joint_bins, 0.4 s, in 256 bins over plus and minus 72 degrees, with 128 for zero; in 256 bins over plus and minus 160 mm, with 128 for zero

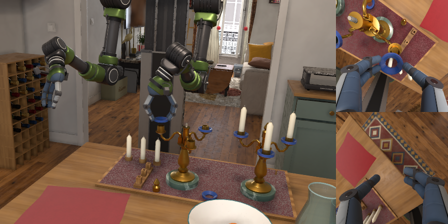R joints 21 4 117 40 -86 114, 538 -319 255, 34 -7 -94, -64 -75 -17, 51, tips 0 -35 145, 12 33 146, -12 33 146. L joints -8 13 109 30 -99 132, 520 111 246, 0 7 -100, 40 -92 -6, 46, tips 0 31 145, 12 -31 147, -12 -32 146. Torso joints 680. Base. Camera 1687 325 632, -94 -15 -30, -18 98 6

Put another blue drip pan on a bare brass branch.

128 128 128 128 128 128 103 128 128 128 128 128 128 128 128 128 130 135 117 130 128 127 62 128 128 128 128 128 128 128 128 128 128 128 128 128
